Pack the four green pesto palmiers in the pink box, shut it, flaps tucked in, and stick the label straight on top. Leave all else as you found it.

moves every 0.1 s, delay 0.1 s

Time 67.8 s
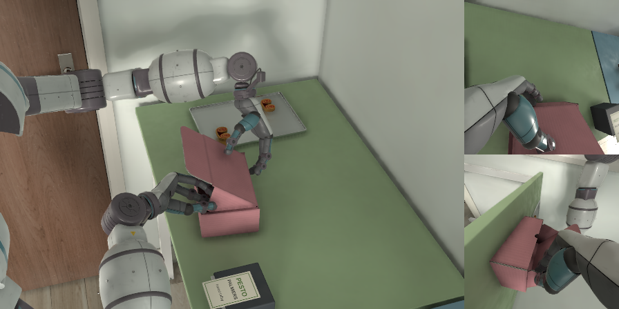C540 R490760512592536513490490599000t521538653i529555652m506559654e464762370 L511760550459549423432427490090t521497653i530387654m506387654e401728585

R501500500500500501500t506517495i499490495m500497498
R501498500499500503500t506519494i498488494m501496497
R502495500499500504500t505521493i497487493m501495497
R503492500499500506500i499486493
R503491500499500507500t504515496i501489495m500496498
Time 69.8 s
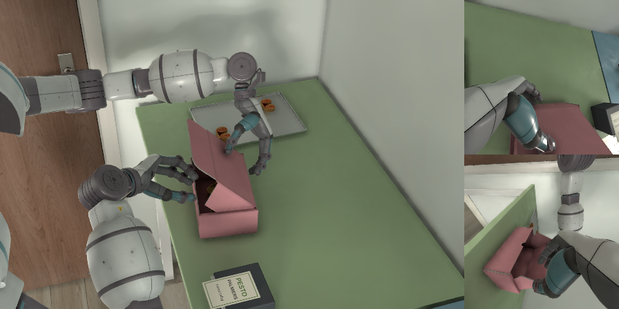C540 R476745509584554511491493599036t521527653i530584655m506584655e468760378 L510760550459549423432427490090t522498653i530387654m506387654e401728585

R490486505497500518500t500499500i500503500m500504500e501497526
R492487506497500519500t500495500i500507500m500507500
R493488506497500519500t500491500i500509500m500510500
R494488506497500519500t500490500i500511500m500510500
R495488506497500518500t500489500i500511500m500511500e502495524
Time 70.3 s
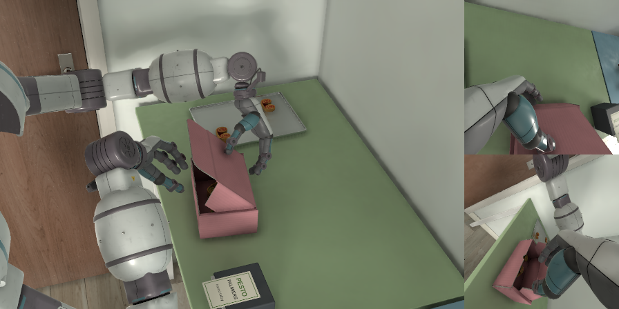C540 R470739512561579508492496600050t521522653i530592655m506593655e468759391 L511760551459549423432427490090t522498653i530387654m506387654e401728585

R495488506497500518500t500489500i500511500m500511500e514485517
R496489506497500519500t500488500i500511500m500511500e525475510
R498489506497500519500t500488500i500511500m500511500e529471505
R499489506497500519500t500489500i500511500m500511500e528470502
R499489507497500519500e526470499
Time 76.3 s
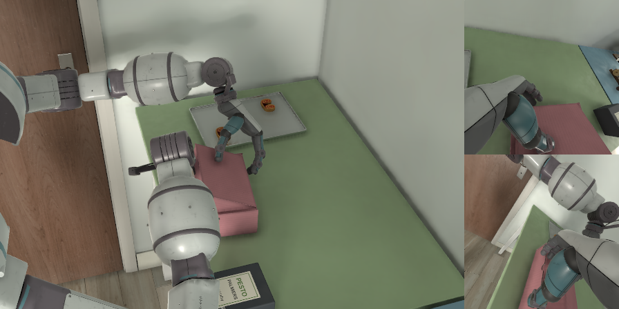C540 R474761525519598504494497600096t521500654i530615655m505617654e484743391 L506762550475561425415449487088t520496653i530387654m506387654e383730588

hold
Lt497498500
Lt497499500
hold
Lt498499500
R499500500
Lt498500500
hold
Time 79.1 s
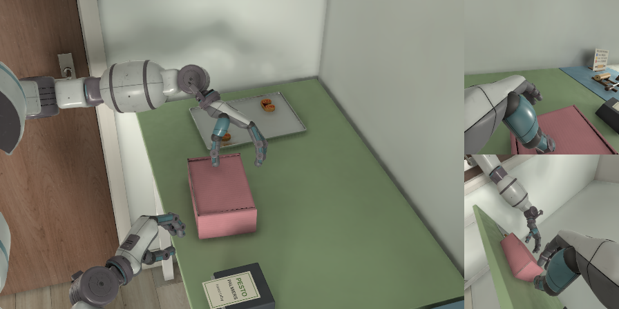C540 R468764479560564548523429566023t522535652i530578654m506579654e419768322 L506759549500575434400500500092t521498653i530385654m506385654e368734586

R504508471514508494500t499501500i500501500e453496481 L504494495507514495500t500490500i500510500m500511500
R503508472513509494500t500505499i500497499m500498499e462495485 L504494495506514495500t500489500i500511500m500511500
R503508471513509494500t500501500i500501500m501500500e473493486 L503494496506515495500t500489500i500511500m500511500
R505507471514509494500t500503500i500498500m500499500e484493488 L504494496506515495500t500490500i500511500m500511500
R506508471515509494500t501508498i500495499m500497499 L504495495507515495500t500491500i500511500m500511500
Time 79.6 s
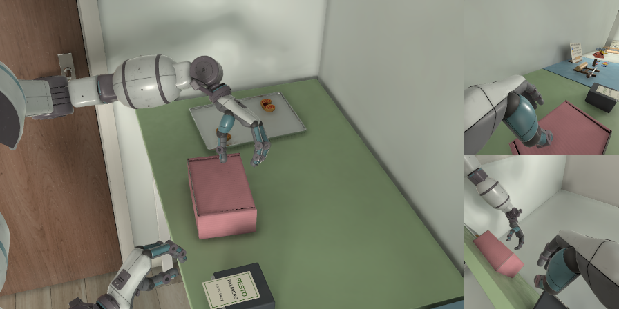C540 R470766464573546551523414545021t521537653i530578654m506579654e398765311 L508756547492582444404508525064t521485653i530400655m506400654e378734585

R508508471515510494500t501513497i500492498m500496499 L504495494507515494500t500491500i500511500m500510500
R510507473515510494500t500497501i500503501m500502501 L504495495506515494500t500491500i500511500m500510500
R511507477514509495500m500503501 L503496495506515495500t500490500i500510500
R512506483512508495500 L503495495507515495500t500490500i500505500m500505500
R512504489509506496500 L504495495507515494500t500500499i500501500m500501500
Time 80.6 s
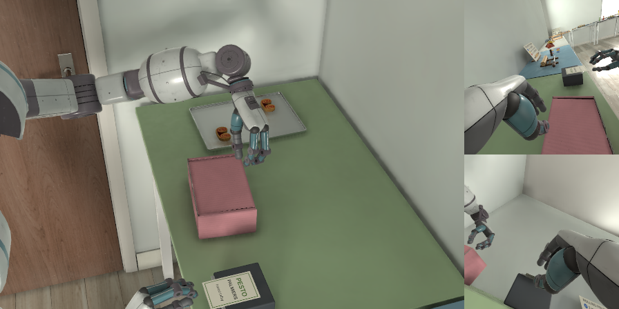C540 R478769444589515544515401504023t522536653i530579655m506579654e396765311 L511751542488596475439512578021t522464653i530422654m506421654e398732584

L503495495507515494500t501486496i499510497m500505498
L503494495507515495500t499500500i500499500m500500501
L502494495507516495500m500498501
L502495495507515495500t499507502
L502495495506514495500
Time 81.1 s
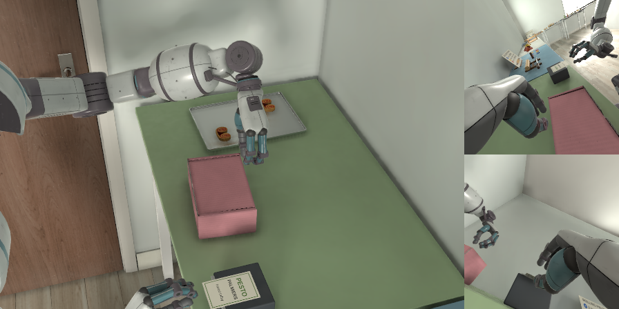C540 R478769444589515544515401504023t522536653i530579655m506579654e396765311 L513748540494599490466507594015t521459652i530424654m506423654e406729582

L502496495505512495500
L501497496504510496500
hold
L500499500501501500500
hold
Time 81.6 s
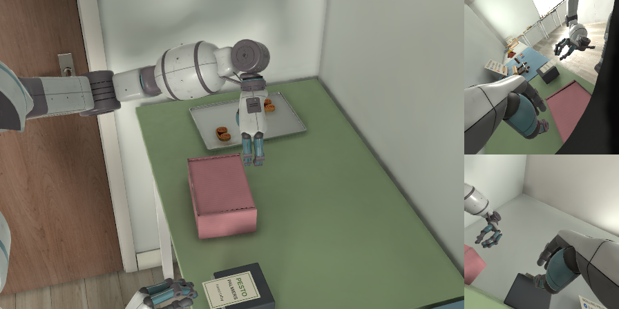C540 R478769444589515544515401504023t522536653i530579655m506579654e396765311 L514746539501600499485501599019t521462653i530422654m506422654e411728582

hold
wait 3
L500499500
hold
hold
hold
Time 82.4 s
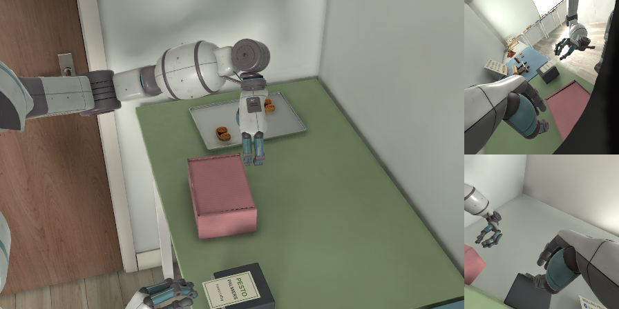C540 R478769444589515544515401504023t522536653i530579655m506579654e396765311 L514746539500600500485500599019t521462653i530422654m506422654e411727582

R507500502
R513500504
R516500505 L500500500
R516501505
R516500504
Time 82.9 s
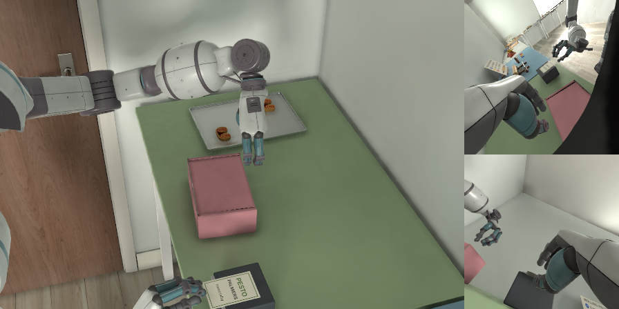C540 R484770446589515544515401504023t522536653i530579655m506579654e398766313 L514746539500600500485500599019t521462653i530422654m506422654e411727582

R514500503
R508501502
R503500501
hold
Rt500502500i500497500m500499500
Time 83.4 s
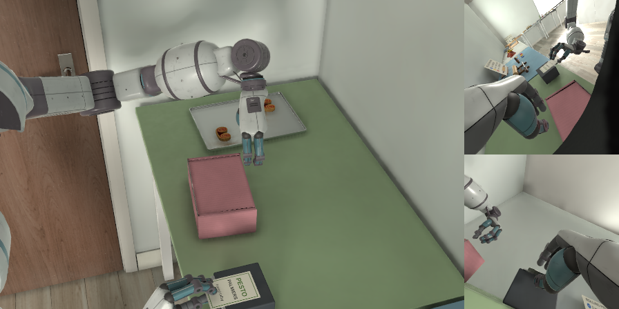C540 R489770447589515544515401504023t522536653i530579655m506579654e401767315 L514746539500600500485500599019t521462653i530422654m506422654e411727582

Rt500506500i500494500m500495500
Ri500494500
Rt500505500i500494500m500495500
Rt500505500i500494500m500495500
Rt500504500i500494500m500495500
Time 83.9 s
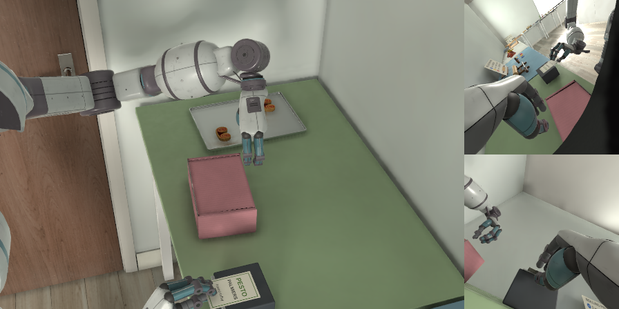C540 R489770447589515544515401504010t522543653i530572655m506574654e401767315 L514746539500600500485500599019t521462653i530422654m506422654e411727582

Rt500505500i500493500m500495500
Rt500505500m500495500
Rt499505500i500497499m500495500
Rt500502499i500496499m500500499
Rt500506498i500493498m500500499
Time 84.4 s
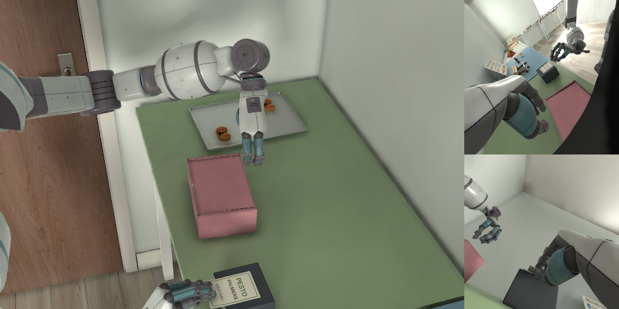C540 R488770447589515544515401504000t522548654i530566655m506567655e401767315 L514746539500600500485500599019t521462653i530422654m506422654e411727582

Rt501510496i499490496m500498498
Rt501511496
R500499500t501512496i499490496m500497499
R500493500
R500486500
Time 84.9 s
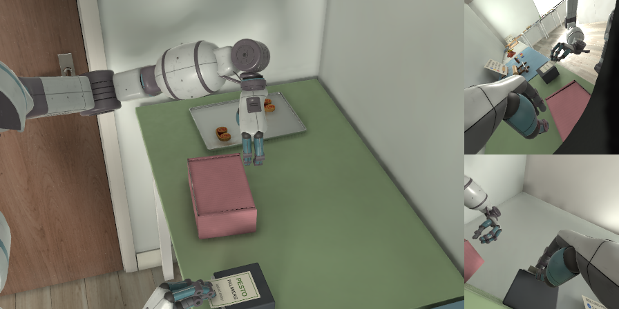C540 R489769447589515544515401504000t521549653i529565655m506566653e401767315 L514746539500600500485500599019t521462653i530422654m506422654e411727582

R499483499
R499482499
R500478500t501508498i500493498m500499500
R500473502
R499472512
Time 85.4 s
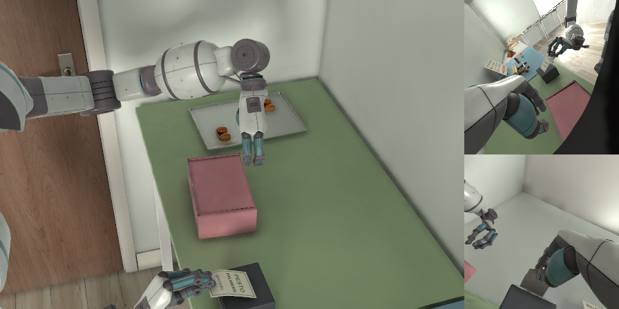C540 R489758447589515544515401504000t521549653i530564655m506566654e401766313 L514746539500600500485500599019t521462653i530422654m506422654e411727582

R498475524500501500500
R498481538500502501500
R497487548
R497492552500501502500
R497495552500502502500t502510496i500493497m501497498
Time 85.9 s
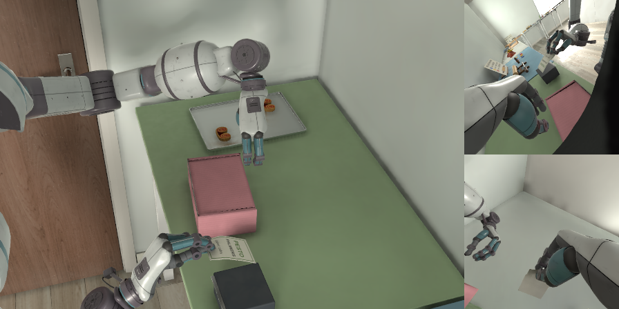C540 R488748466589516542516401504000t521548653i530564655m506567654e400776329 L514746539500600500485500599019t521462653i530422654m506422654e411727582

R497498552499502502500t502511496i500492497
R496499552t502512496
R496499552500501502500
R497500552500502502500i499491497
R497502553499502502500
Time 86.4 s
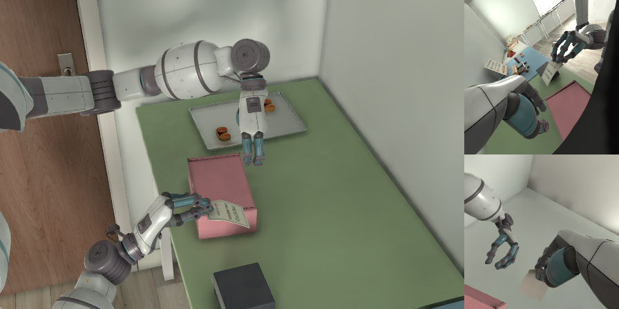C540 R487747494590520538520402504000t522549653i531564655m506566653e398786361 L514746539500600500485500599019t521462653i530422654m506422654e411727582

R497503552499501502500
R496503551499501502500
R496503548500501502500
R497503544500501502500e515496540
R497504540499501502500e529494531
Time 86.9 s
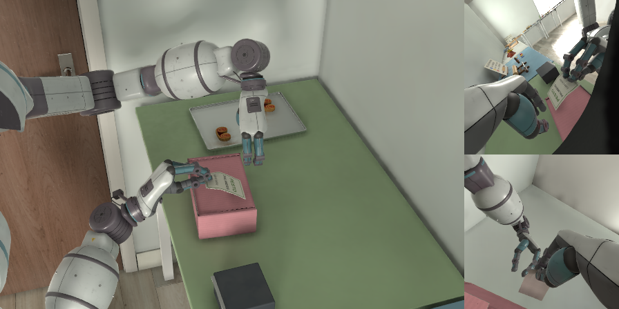C540 R485748519591522534522403504000t522548653i531563655m506566653e397788391 L514746539500600500485500599019t521462653i530422654m506422654e411727582

R499503532499501502500e531493524
R499503523e525494517
R499502512e514497508
Rt502510497i499493497e504499502
Rt502509497i499494497m500498499
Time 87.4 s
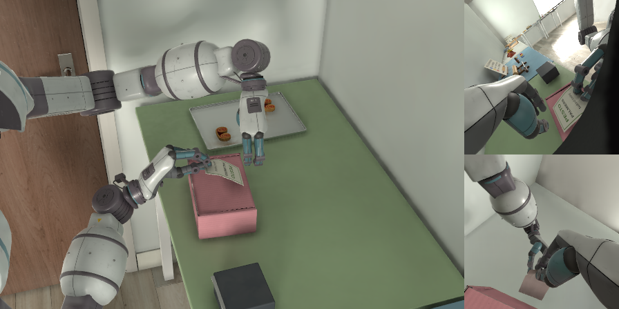C540 R485750535591525533525403504000t522548653i530563655m506566653e411785403 L514746539500600500485500599019t521462653i530422654m506422654e411727582

Ri499494498
R500501500500500501500 L499502500
R500507501501500504500t502508498e506499499 L495505499
R499513501502500507500e513498498 L489509498
R499515500501500509500e513498498 L487511498
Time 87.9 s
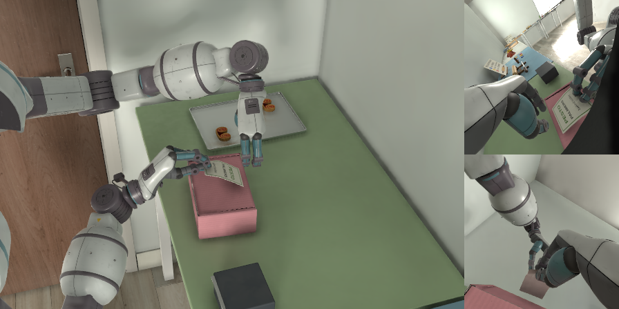C540 R485751535590527533527404503000t522548653i530563655m506566653e411784403 L513747538500600500485500599019t521462653i530422654m506422654e410728582

R499513500500500511500e510498500 L487512498500499500500
R500509501499500513500e508498502 L488512498
R500507501498500514500t503511496i499493497e506498503 L490513499
R499504500498500510500t503512496i499492497e503499502 L491516499
Rt503512496 L493518499
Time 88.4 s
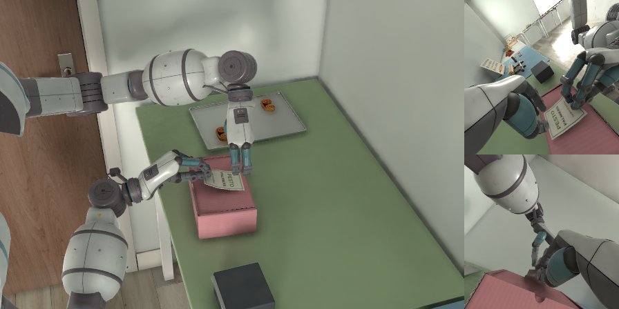C540 R484758535582547533548413503000t522548653i530564655m506566653e417783403 L506754538501600500484500599019t521462653i530422654m506422654e402730583

Rt503510497i500492497 L494520499
Rt503508498i500493498 L496518499
L498511499
hold
L500500500
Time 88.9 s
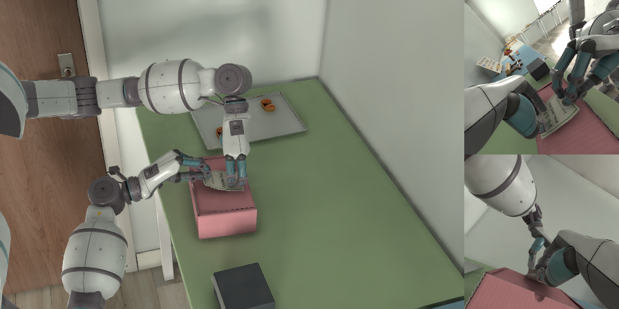C540 R484758535581548533550413504000t522548653i530564655m506566653e417783403 L503762537500600500484500599019t521462653i530422654m506422654e398732583

hold
L499501500
L499503500
L500506500
L501507500
L500507500
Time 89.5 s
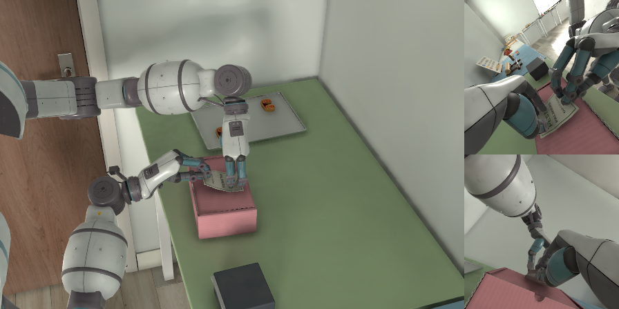C540 R484758535581548533550413504000t522548653i530564655m506566653e417783403 L503763537501600500484500599019t521462653i530422654m506422654e397733583

L500509500
Rt503510496
Rt503512496i500492497
Rt503513496
Lt500501501
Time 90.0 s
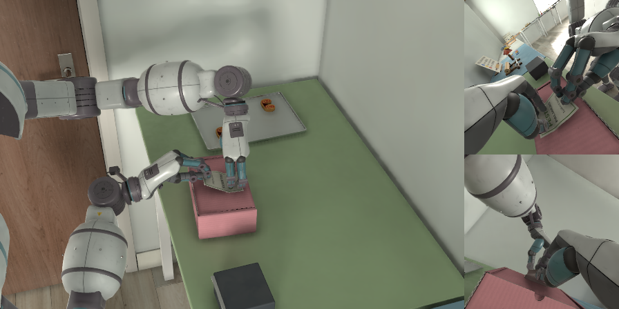C540 R484759535581548533550413504000t522548653i530564655m506566653e417783403 L503764537501600501484500599019t521462653i530422654m506422654e397733583

Rm500497499 Li499500501
Rt502509497i499493497m500498499 L500508500
R499499501t501503499i500498499m500499500e505499499 L500509500
Rt500499500i500501500m500501500e511498499
R498499500e512497498 Li500499500
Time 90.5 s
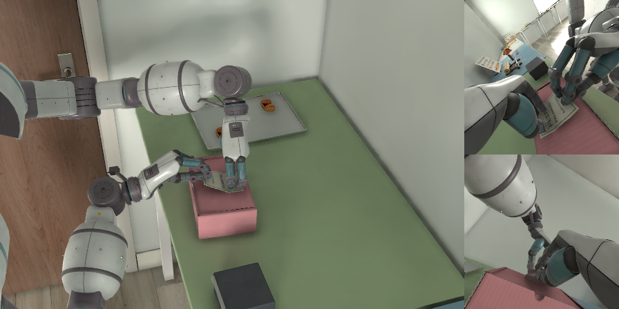C540 R484759535581548532550413504000t522549653i531564655m506567654e418783403 L503763537500600501484500599019t521462653i529423655m506422654e397733583

R496499500t500499500i500501500m500501500e511498498
R496498500i500501500m500502500e512497498
R495499500t501499499i500503500m500503500e511497498
R495498500t501495499i500508500m500507500e511497499 Li500499500
R495498500t501492499i499512500m500509501e511497499
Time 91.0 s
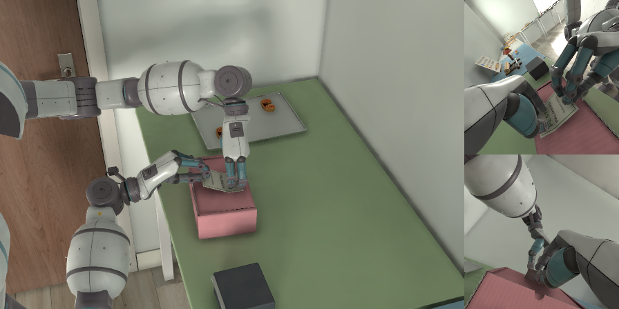C540 R483759534581548533550413504004t521543654i531566655m506569654e425781402 L503764537500600501484499599019t522462653i530423655m506422654e397733583

R495498500t501494499e511497499
R494498500t501496498m500503500e511497499
R495499500t501499498i500501500e511497499 Lt498502500
R495498500t501501499e509496499 Lt497502500i501499500
R495498500t501502499e505498499 Lt496503500
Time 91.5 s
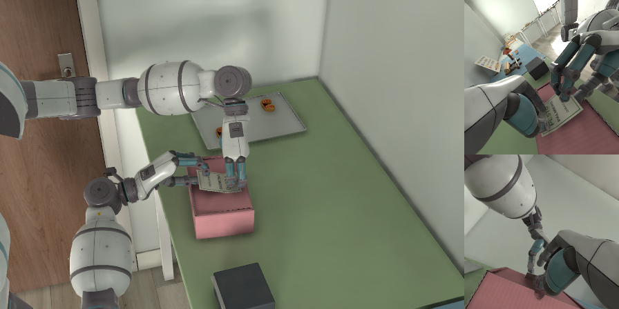C540 R482759534582548532549413504024t521533653i530578655m506577654e432779402 L503764537500600501484499599018t524461653i530422654m506422654e397733583

R495499499t500504500 Lt495503500
R498501500t500504501 Li500498501
R500500501 L501509501499500500500t495503501
R500501501 Lt497500500i499500500
L502510501t498495499i500503499m500502500
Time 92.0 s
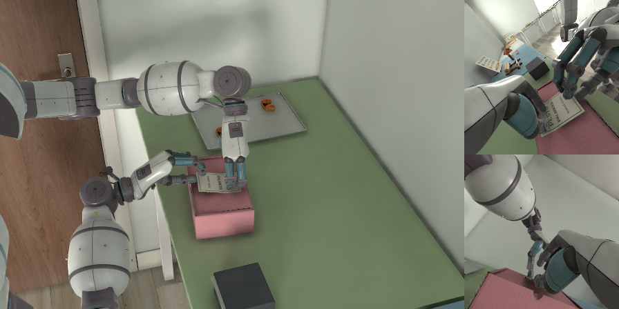C540 R479758534582548533550413504019t522538653i530577655m506577654e432779402 L503764537500600500484500599018t523461653i530423654m506423654e397733583

R499501500 Lt499492498i500505498m500503499
R499501500 Lt499493498i500504499
Lt499494499
hold
Lt498497499m500499500
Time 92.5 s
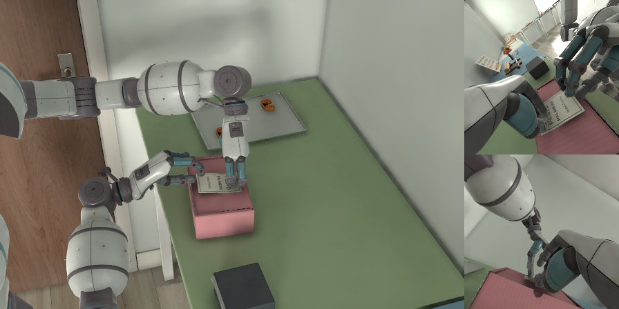C540 R478758534581548533550413504019t522538653i530577655m506577654e432779402 L503764538500600501484499599012t524458652i530427653m506425653e397733583

Lt498498500i500499501
Lt498500500i500498501m500498501
hold
R502501501 Lt498500501i500497501
R503501501 L501510499t498501501i500496501
Lm500498501
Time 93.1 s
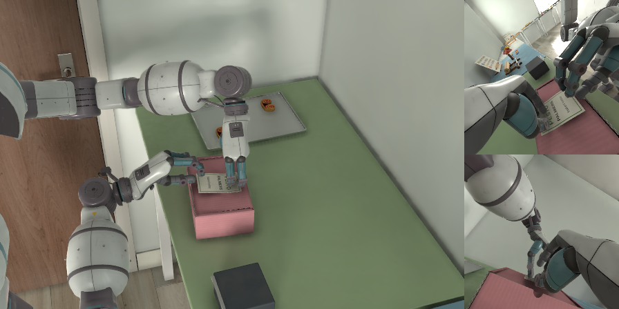C540 R479758534581548533550413504019t522538653i530577655m506577654e432779402 L503764537500600501484499599012t524459652i530427653m506424653e397733583

Lm500500501
Lm500498500
Lt498502500
R496500499 L501506499i500498500
R488499495 L502497499498500500500t498503501i500497501
R482497492 L497491498t498503501i500496501m500498501
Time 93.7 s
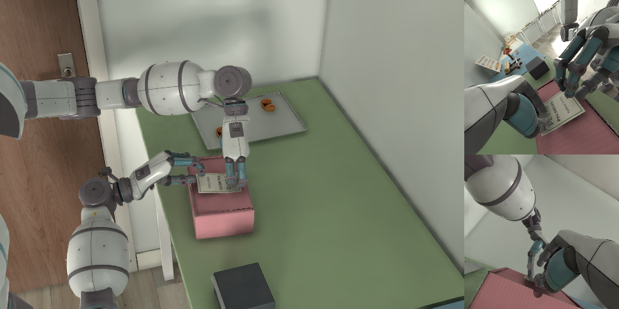C540 R478758534581548533550413504019t522538653i530577655m506577654e431779402 L503764537500600501484499599016t524460653i530425654m506423654e397733583

R480495490e493503493 L488488497
R480493486t499496500i500504499m500504500e495502491 L481494496t499501500i500498500
R482489483t499493500i500507499m500508500 L480505497
R485486481t500490500i500510500m500510501 L485513497
R489484479t500489500i500511500m500511500 L493517499t500501500
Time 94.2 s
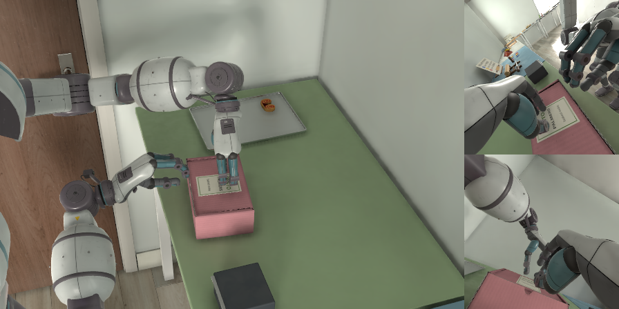C540 R468754527581548533549413504025t521535653i530581654m506581654e428781397 L497761536500600499484501599022t521463653i530421655m506421655e391731585

R491483477t500489500i500511500m500511500 L499514500
R491483477t500489500i500511500m500511500e499502486 L500510500
R491483478t500489500i500511500m500511500e500502487 L500505500t499504500i500498500m500498500
R492482479t500488500i500511500m500511500e499502488 L500497500m500497500
R492483481t500488500i500511500m500511500e498501489 L496491500t500504501
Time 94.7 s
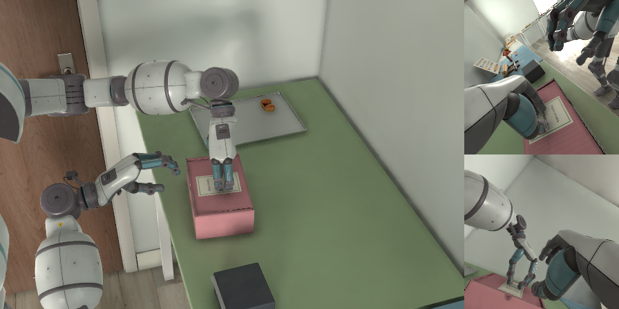C540 R462745515581548533550413504060t521518653i530598654m506598654e426782389 L495764535500600500483500599022t521463653i530420655m506421654e389732585

R493486483t500489500i500511500m500511500e498500491 L487487498m500499500
R494491488t500489500i500510500m500510500e499500494 L480494496t501500500
Re499501498 L477505496
L483513497
L493517500t500499500
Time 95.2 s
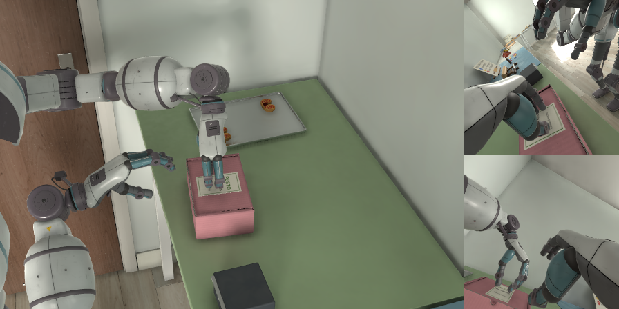C540 R458738507581548533549413504093t521501653i530614655m506615654e425783385 L487761534500600499483501599027t521466653i530418655m506418655e382729588

L500515501
L501510500
L501503500
L501491501
L502478506t499505500i500496500m500496500
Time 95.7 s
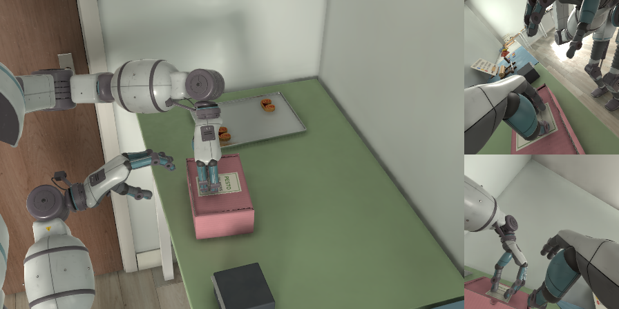C540 R458738507582548533549413504095t521500653i530615654m506615654e425783385 L485764534500600500483500599026t522465653i530419655m506418654e380729588

L504470512t500508500i500492500m500493500
L505471516t500510500i500490500m500490500
L506474519t500511500i500489500m500489500
L506475521t500511500i500489500m500489500
L506476521t500510500i500491500m500491500
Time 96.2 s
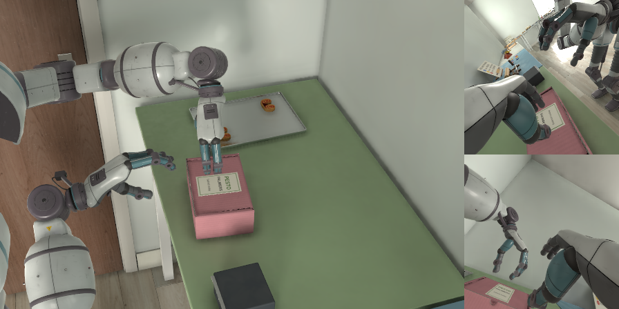C540 R458738508582548533549413504095t521500653i530615654m506615654e425783386 L487752539500600499484501599044t521474653i530410655m506410654e383724591

L505478519t500506500
L504481515
L503488509
L502495504
hold
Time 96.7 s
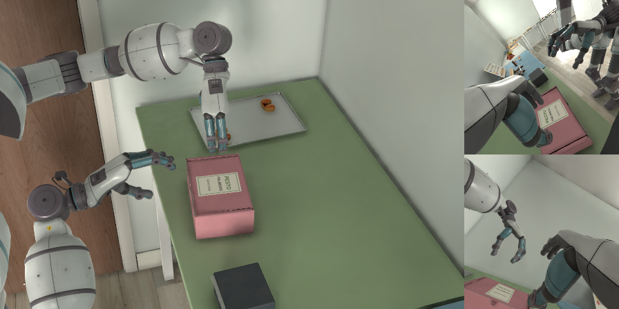C540 R458738508582548533549413504095t521500653i530615654m506615654e425783386 L490739550500600499484501599065t521485653i530399655m506399655e387719593

R500500500
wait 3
R499500500
hold
R499500499
hold
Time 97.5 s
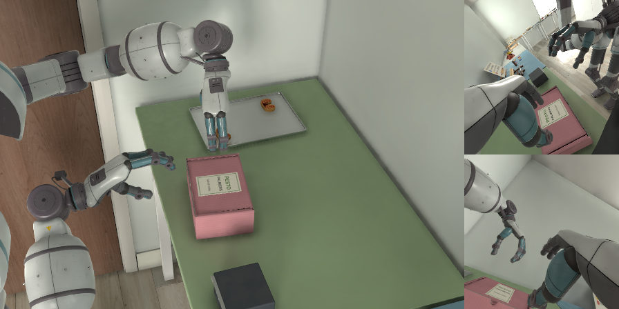C540 R458738508582548533549413504095t521500653i530615654m506615654e425783386 L490739550500600499484501599065t521485653i530399655m506399655e387719593

hold
hold
hold
hold
hold
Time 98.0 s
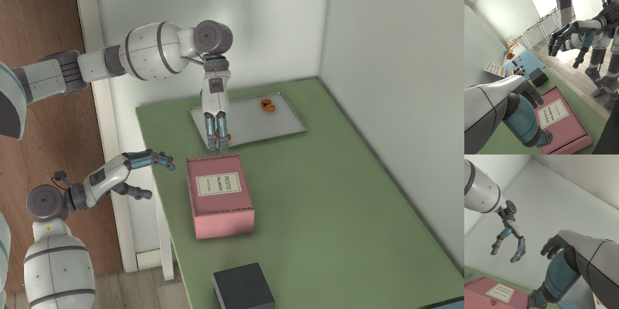C540 R458738507582548533549413504095t521500653i530615654m506615654e425783385 L490739550500600499484501599065t521485653i530399655m506399655e387719593

hold
hold
hold
hold
hold
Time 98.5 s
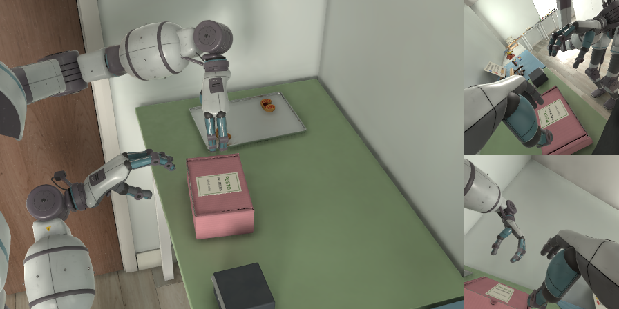C540 R458738507582548533549413504095t521500653i530615654m506615654e425783385 L490739550500600499484501599065t521485653i530399655m506399655e387719593

done
